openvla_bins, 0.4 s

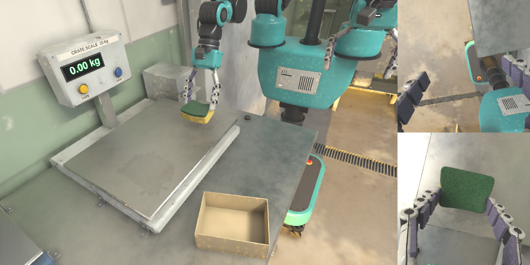R 4 -95 730, -15 95 29, -86 -27 43, 77. L 392 -150 576, 7 79 61, -84 -29 47, 116. Camera 514, -6 -79 -61

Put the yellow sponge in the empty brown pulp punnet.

142 176 72 127 114 116 167 128 128 128 128 128 128 255
